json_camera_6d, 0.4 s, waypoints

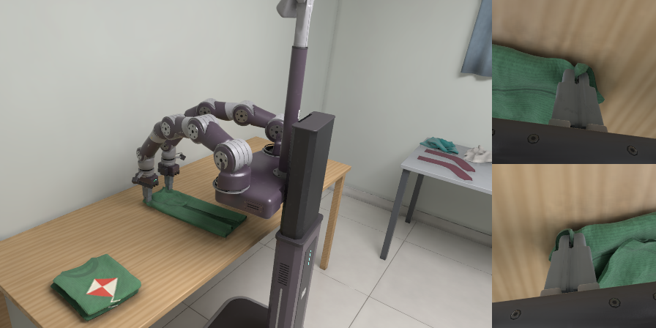R -376 109 1861, -7 91 41, 87 25 -42, 3. L -449 158 1742, -7 91 40, -88 -25 41, 3. Base. Camera 920, 7 -91 -41
{"right": {"position": [-0.376, 0.109, 1.861], "rotation": [0.481, -0.328, 0.813, 0.874, 0.249, -0.417], "gripper": 0.003}, "left": {"position": [-0.449, 0.158, 1.742], "rotation": [-0.477, 0.326, -0.816, -0.877, -0.246, 0.413], "gripper": 0.003}, "base": [0.000, 0.000, 0.000]}

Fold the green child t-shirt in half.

{"right": {"position": [-0.360, 0.074, 1.837], "rotation": [0.481, -0.327, 0.814, 0.874, 0.255, -0.414], "gripper": 0.001}, "left": {"position": [-0.434, 0.122, 1.719], "rotation": [-0.477, 0.325, -0.817, -0.876, -0.251, 0.411], "gripper": 0.000}, "base": [0.000, 0.000, 0.000]}
